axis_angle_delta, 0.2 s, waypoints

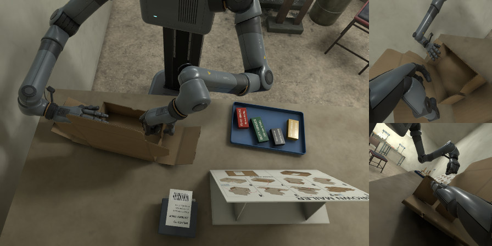R 525 -249 6, -4 48 -88, 0 88 48, 28, tips 58 103 74, 33 142 97, 6 153 101, -22 144 97. L 563 43 158, 31 -1 -95, -9 100 -4, 25, tips 17 -18 108, 27 -75 109, 6 -44 75, -13 -40 67. Base. Camera 870 168 921, -43 -5 -90, -21 98 5

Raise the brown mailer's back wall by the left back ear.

right position: -0.3 -0.2 -1.3; rotation: -0.95 0.23 0.22 2.2; gripper: 1.3; thumb: 0.1 0.0 0.0; index: -0.1 -0.9 0.9; middle: 0.0 0.0 -0.1; ring: 0.0 -0.4 0.4
left position: 0.1 -0.1 -0.1; rotation: 0.55 0.83 -0.09 0.1; gripper: 2.7; thumb: 0.0 0.2 0.3; index: 0.0 -0.3 0.5; middle: 0.0 0.0 0.4; ring: 0.0 0.0 -0.1
base: 0.0 0.0 0.0
